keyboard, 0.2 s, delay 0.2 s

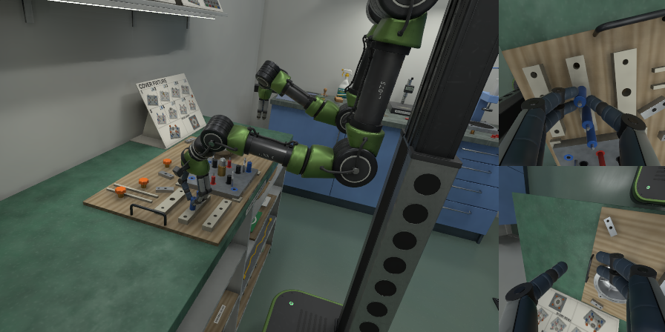R 98 356 1358, 2 94 34, -5 34 -94, 42, tips 0 -30 145, 12 29 147, -12 29 147. L -108 493 810, 0 100 0, -82 0 57, 11, tips 0 15 144, 12 -14 146, -12 -13 146. Base. Camera 560, 5 41 91, 99 -12 0

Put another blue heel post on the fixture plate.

L> a4 r30 w20 e2 x11 thumb 0 -3 -1 index 0 3 -1 middle 0 4 -1
